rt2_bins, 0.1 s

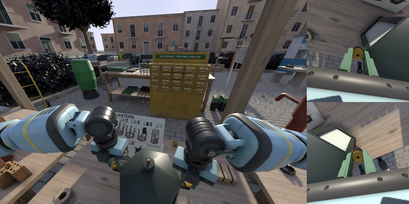R 380 -107 964, 1 0 -100, -42 -91 0, 25. L 430 162 963, 0 0 -100, -15 -99 0, 25. Base. Camera 197 3 1359, 88 3 -47, 4 -100 0

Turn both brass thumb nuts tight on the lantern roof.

0 128 128 128 128 127 87 204 128 128 128 128 127 88 205 128 128 128
